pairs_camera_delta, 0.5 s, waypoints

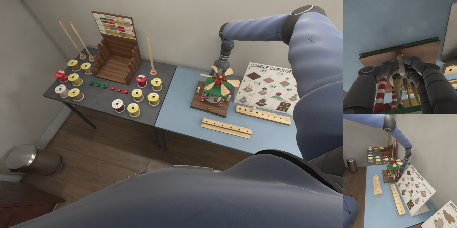R 344 -251 1111, -6 72 69, 82 43 -37, 3, tips 0 -14 176, 15 13 178, -15 10 178. Base. Camera 932, 0 -48 -88

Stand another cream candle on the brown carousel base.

position x=-1 y=+3 z=+8 grip=+2 thumb thumb_x=+0 thumb_y=-2 thumb_z=+0 index index_x=+0 index_y=+2 index_z=+0 middle middle_x=+0 middle_y=+2 middle_z=+0 | base forward=+0 left=+0 turn_left=+0.0
